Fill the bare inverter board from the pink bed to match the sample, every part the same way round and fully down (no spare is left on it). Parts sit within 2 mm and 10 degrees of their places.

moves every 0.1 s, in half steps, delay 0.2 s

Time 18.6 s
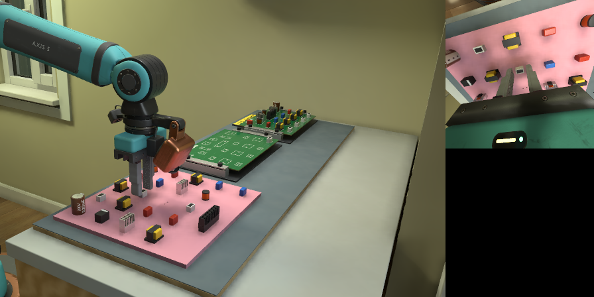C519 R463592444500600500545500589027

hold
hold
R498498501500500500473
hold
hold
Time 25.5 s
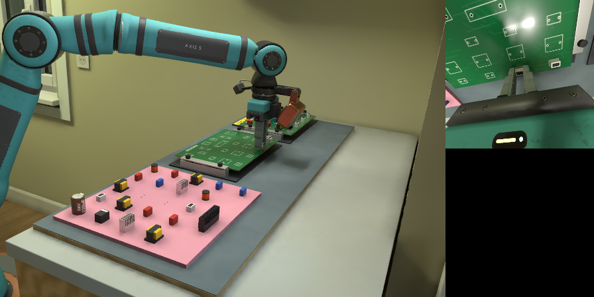C519 R530588517500600500545500589016

hold
hold
R499498498500500500511
hold
hold
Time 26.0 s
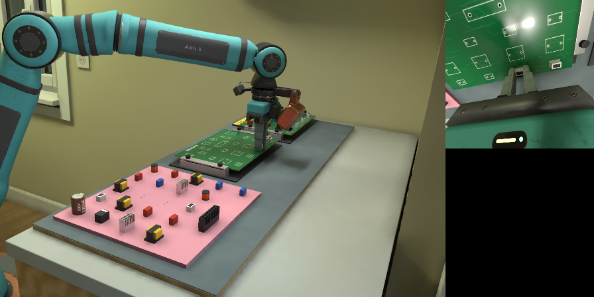C519 R530589517500600500545500589016

hold
R497496499
R497490499
R497482499
R496472497
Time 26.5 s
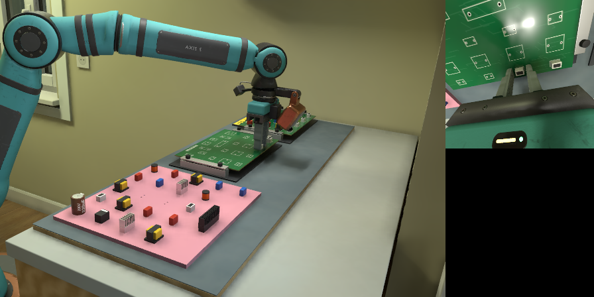C519 R530589516500600500545500589027

R494468492
R485472474
R476482452
R460490422
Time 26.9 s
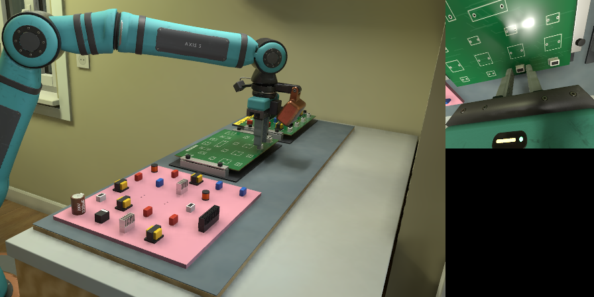C519 R530586516500600500545500589027

R450494397
R441496380
R437496373
R436498371
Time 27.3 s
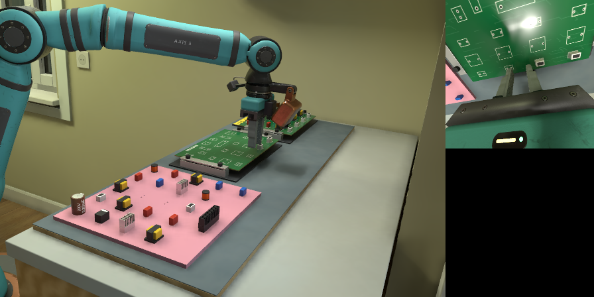C519 R523584502500600500545500589027

R436498369
R436496369
R435496367
R435496367
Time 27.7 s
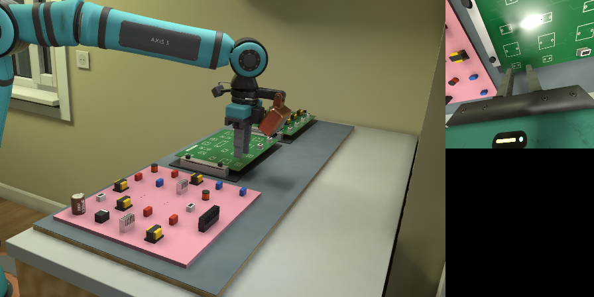C519 R514584484500600500545500589027

R436498366
R436498369
R436498369
R435498369
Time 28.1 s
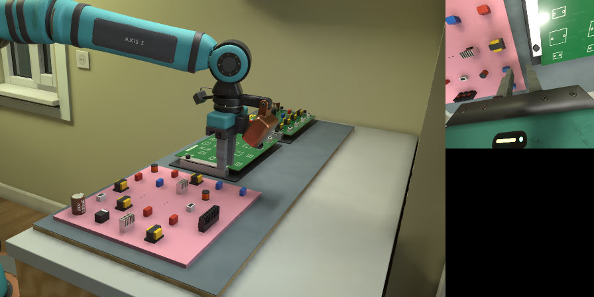C519 R505584463500600500545500589027

R436500371
R442508381
R450514398
R465516426
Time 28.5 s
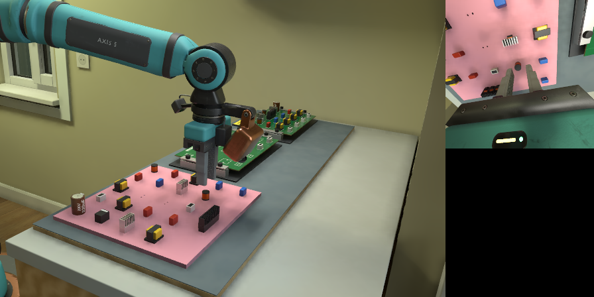C519 R495585443500600500545499589027

R476514454
R488508477
hold
hold
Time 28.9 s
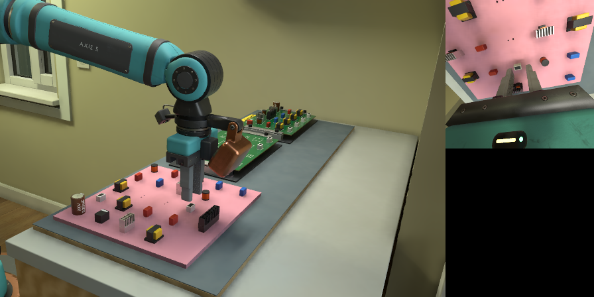C519 R490587431500600500545500589027

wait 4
R499498503
hold
hold
hold
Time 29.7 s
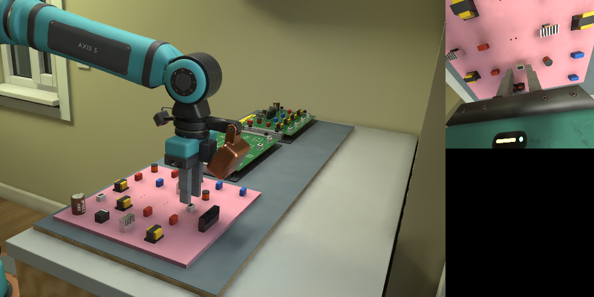C519 R489588430500600500545500589027

hold
R498504501
R498512501
R498520501
R498524501
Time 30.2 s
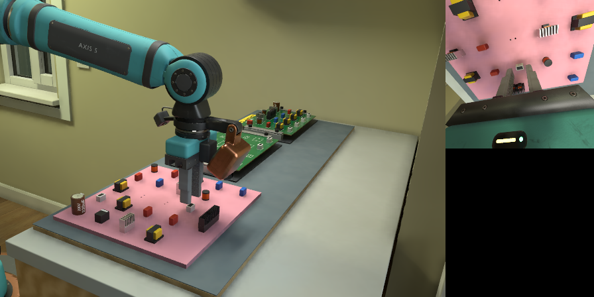C519 R489588431500600500545500589027

R498522501
R498518501
hold
hold
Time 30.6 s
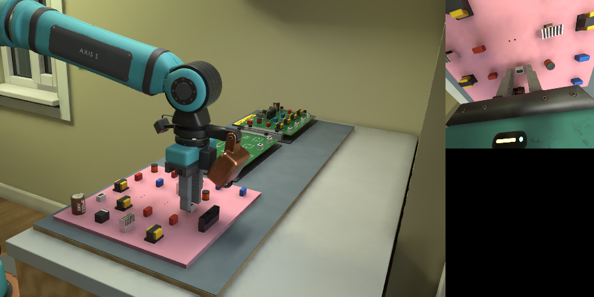C519 R489592431500600500545500589027

hold
hold
R498498501500500500473
hold
hold
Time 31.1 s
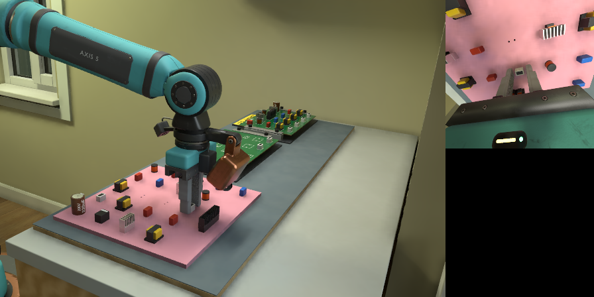C519 R489593431500600500545500589027

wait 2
R498490501
R498478501
R500460504
R505448513
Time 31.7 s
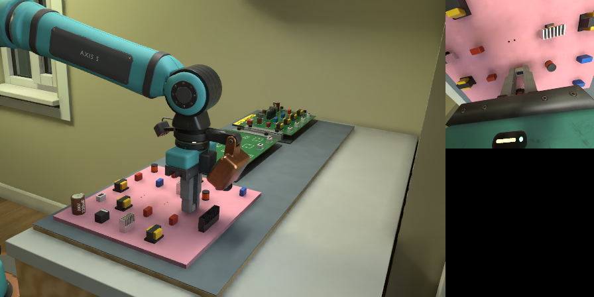C519 R489593431500600500545500589016

R515454539
R528468564
R541482594
R552490615
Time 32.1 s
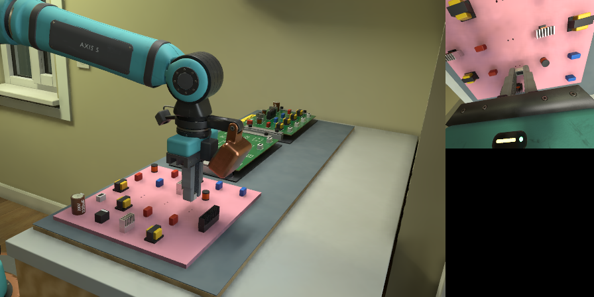C519 R490587433500600500545500589016

R556496628
R559498634
R560496636
R560498636
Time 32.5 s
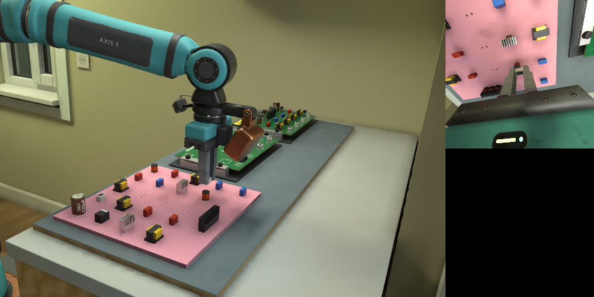C519 R498585448500600499545501589016

R562498635
R562498635
R562498635
R559498634
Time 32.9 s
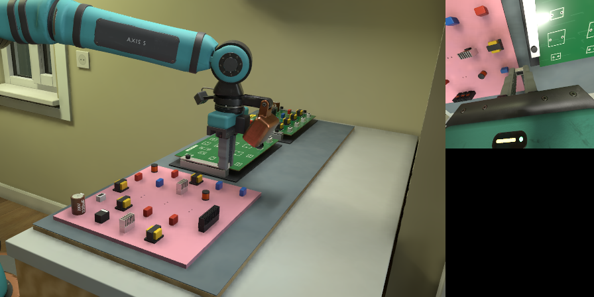C519 R507585470500600499545501589016

R554496623
R547496606
R534496577
R520496548
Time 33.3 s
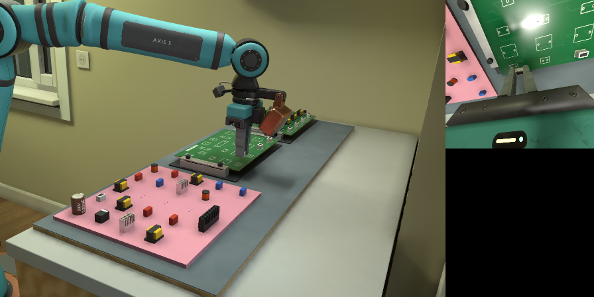C519 R517585490500600499545501589016

R508498525
hold
hold
hold
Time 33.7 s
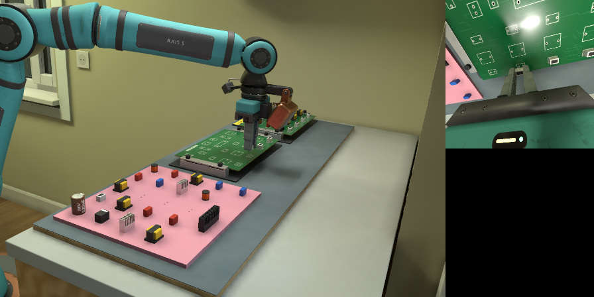C519 R522585501500600500545500589016

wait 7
R498496496
hold
hold
R496500497
R496504497500498500500
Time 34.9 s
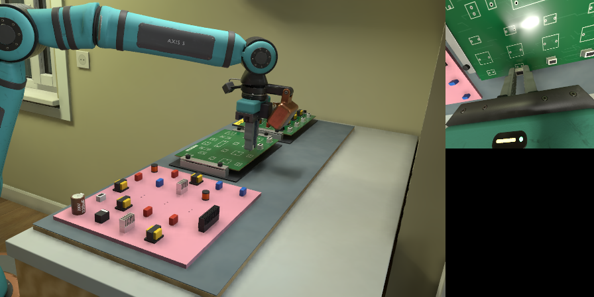C519 R522585501500600500545500589016

R496508497
R497510499
R497508499
R497508499
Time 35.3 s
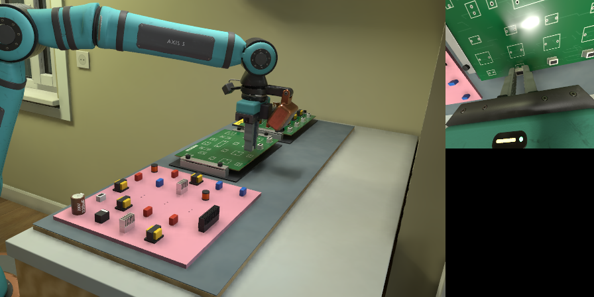C519 R522585501500600500545500589016

R497506499
R497506499
R497508499
R497508499
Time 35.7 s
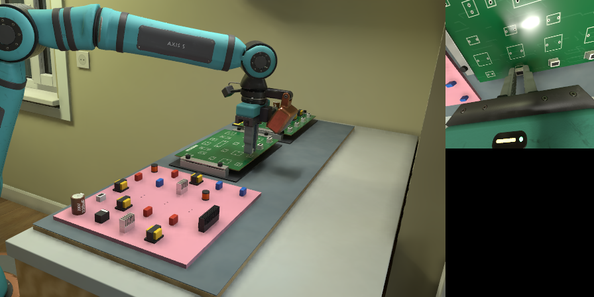C519 R522587501500600500545500590016

R497506499
hold
hold
hold
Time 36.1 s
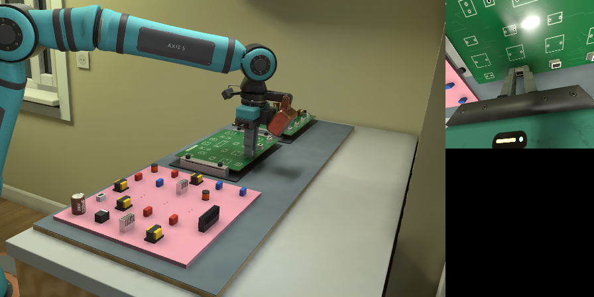C519 R522589501500600500545500590016

R499498498500500500511
hold
hold
hold
R496492497
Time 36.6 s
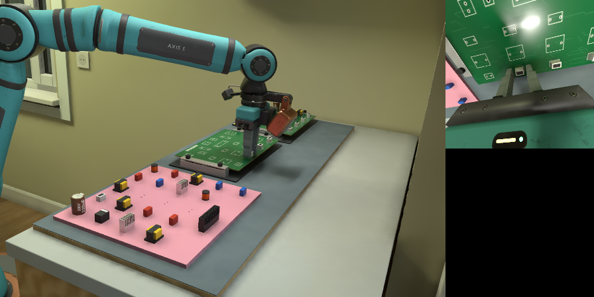C519 R522589501500600500545500590027

R496486497
R495478498
R494470496
R482470487
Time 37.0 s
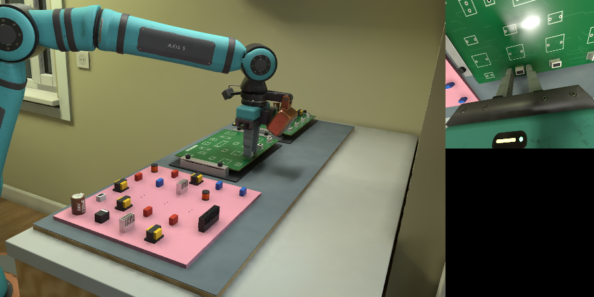C519 R522588501500600500545500590027

R462476470
R437486449
R412494430
R396496416
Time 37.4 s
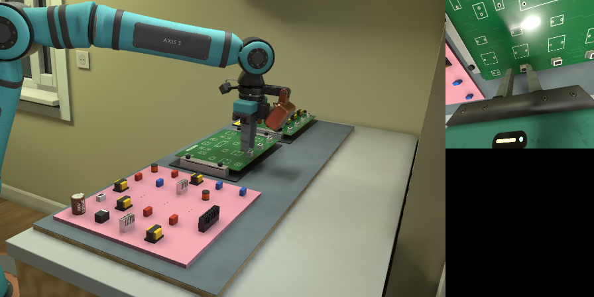C519 R518585497500600500544500590027

R385496408
R381496405
R380498403500500500500
R381498405
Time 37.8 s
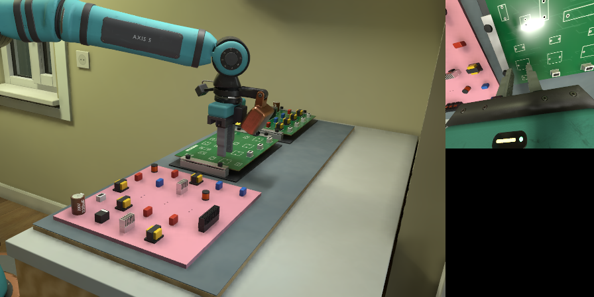C519 R503584485500600500545500590027

R380498403
R380498403
R380498403
R381498405
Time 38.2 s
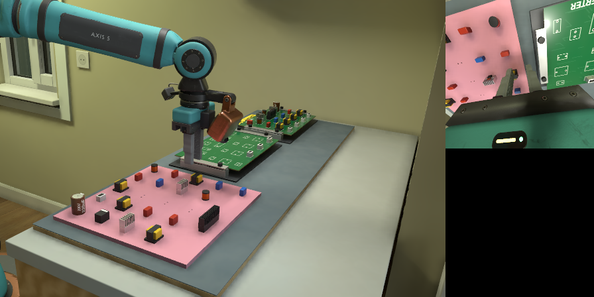C519 R485584470500600501545499589027

R381498405
R381498405
R380498403
R386502410
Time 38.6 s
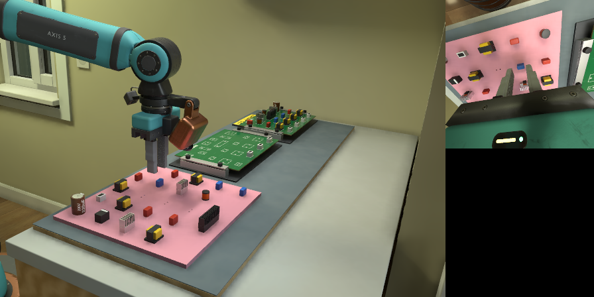C519 R464584454500600501545499589027

R395512416498502501500
R416518435
R441518454
R466512472
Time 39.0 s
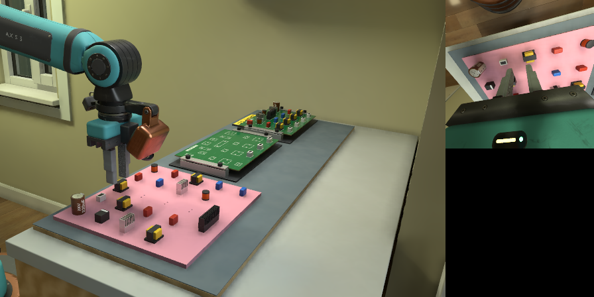C519 R449586441501600501545499589027

hold
hold
hold
hold
